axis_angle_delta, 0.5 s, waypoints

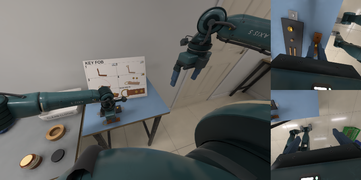R 320 -358 288, 0 0 -100, 0 -100 0, 110. L 422 -22 27, 1 0 -100, -99 14 -1, 12. Base. Camera 106 -33 525, 68 -29 -68, -39 -92 0

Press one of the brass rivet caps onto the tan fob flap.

left position: 0.0 0.1 -1.2; rotation: -0.54 -0.83 0.13 0.1; gripper: 0.0
base: 0.0 0.0 0.0
